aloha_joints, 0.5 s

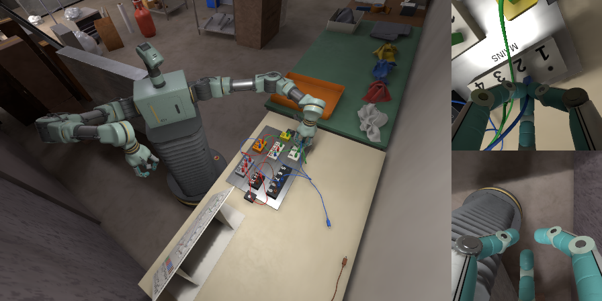R joints 126 30 -104 104 -93 106 -54, 437 -119 227, 0 0 -100, 0 -100 0, 23, tips 0 -19 146, 17 9 147, -17 10 147. L joints 101 76 -95 67 -127 116 83, 431 634 79, 2 -3 -100, -65 76 -3, 1, tips 0 9 145, 7 -4 145, -8 -4 144. Torso joints 266. Base. Camera 984 157 947, -59 8 -80, 26 96 -10
[1.759, 1.329, -1.664, 1.166, -2.210, 2.027, 1.443, 0.01, 0.000, 0.009, 0.145, 0.007, -0.004, 0.145, -0.008, -0.004, 0.144, 2.202, 0.521, -1.817, 1.816, -1.615, 1.853, -0.939, 0.16, 0.000, -0.019, 0.146, 0.017, 0.009, 0.147, -0.017, 0.010, 0.147, 0.266, 0.000, 0.000, 0.000]

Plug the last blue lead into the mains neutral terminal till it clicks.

[1.759, 1.332, -1.665, 1.174, -2.213, 2.029, 1.446, 0.00, 0.000, 0.004, 0.142, 0.000, 0.000, 0.141, 0.000, 0.000, 0.141, 2.204, 0.524, -1.816, 1.820, -1.615, 1.852, -0.938, 0.16, 0.000, -0.019, 0.146, 0.017, 0.009, 0.147, -0.017, 0.010, 0.147, 0.266, 0.000, 0.000, 0.001]
